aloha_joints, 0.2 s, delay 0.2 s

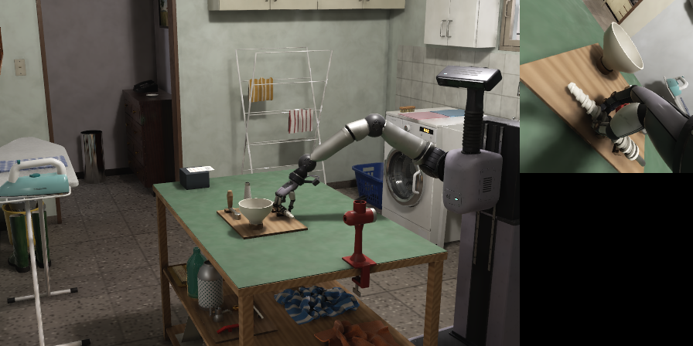R joints 131 23 -10 72 14 -21 -32, 625 -356 38, 0 0 -100, 100 -9 0, 20, tips 13 23 104, 19 55 105, 5 56 105, -9 34 52. Torso joints 632. Base. Camera 1717 1601 784, -43 -86 -26, -89 45 -1
[2.290, 0.395, -0.167, 1.250, 0.237, -0.374, -0.553, 0.25, 0.013, 0.023, 0.104, 0.019, 0.055, 0.105, 0.005, 0.056, 0.105, -0.009, 0.034, 0.052, 0.632, 0.000, 0.000, 0.000]

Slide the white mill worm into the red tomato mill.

[2.309, 0.386, -0.178, 1.248, 0.236, -0.394, -0.545, 0.06, 0.016, 0.047, 0.095, 0.018, 0.041, 0.101, 0.005, 0.043, 0.100, -0.009, 0.035, 0.049, 0.632, 0.000, 0.000, 0.000]
